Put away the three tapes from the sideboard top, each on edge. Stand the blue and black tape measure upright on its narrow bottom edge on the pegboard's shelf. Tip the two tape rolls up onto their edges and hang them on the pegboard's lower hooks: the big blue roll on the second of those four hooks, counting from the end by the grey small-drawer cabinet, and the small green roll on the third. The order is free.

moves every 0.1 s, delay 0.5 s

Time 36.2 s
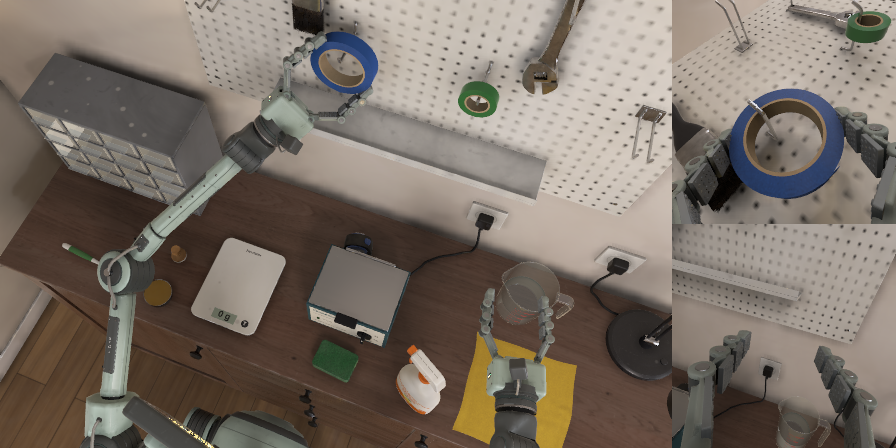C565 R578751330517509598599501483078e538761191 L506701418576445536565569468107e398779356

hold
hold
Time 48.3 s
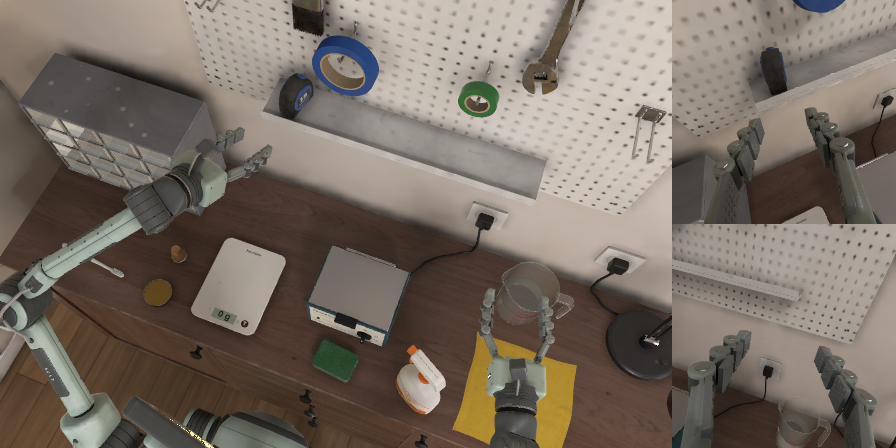C565 R578751329517509598599501483078e539761191 L462733399553543573581500441052e362755334

hold
hold
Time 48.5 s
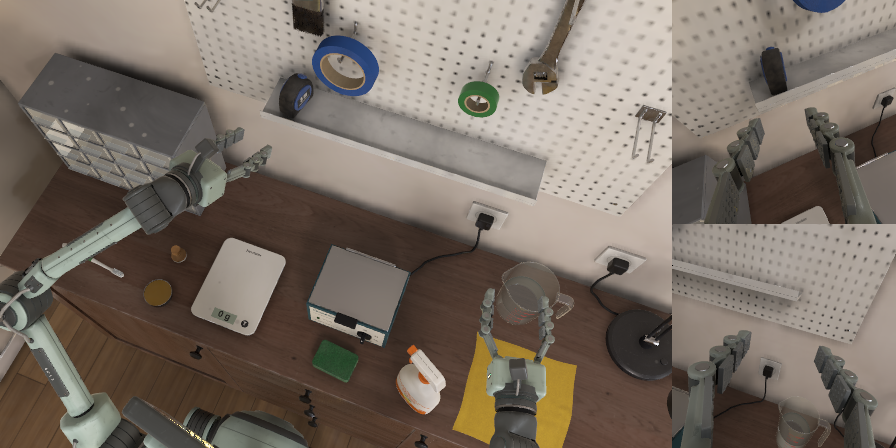C565 R578751329517509598599501483078e538761191 L462733399553543573581500441052e362755334

hold
hold
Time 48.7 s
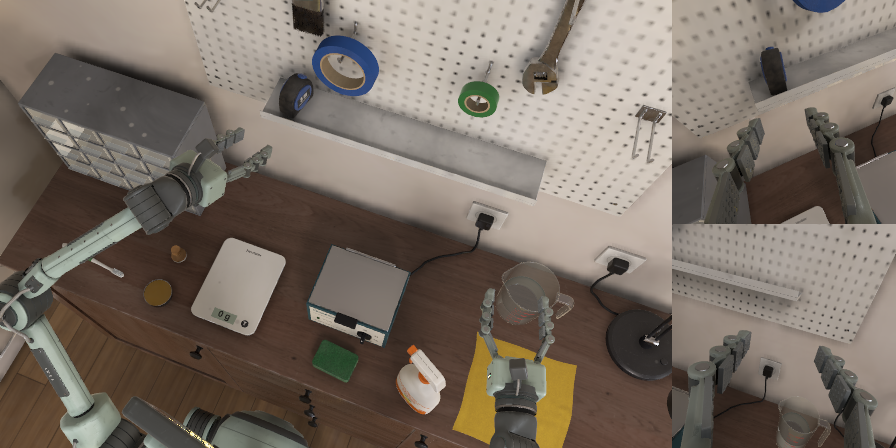C565 R578751329517509598599501483078e538761191 L462733399553543573581500441052e362755334

hold
hold
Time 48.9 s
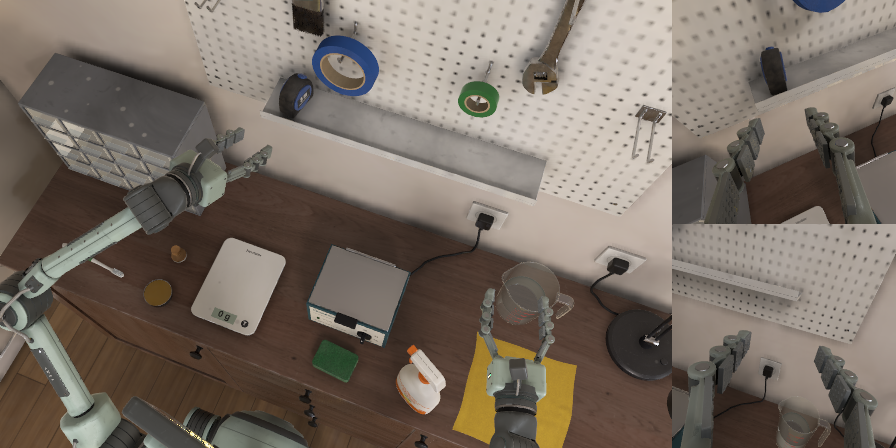C565 R578751329517509598599501483078e538761191 L462733399553543573581500441052e362755334

done
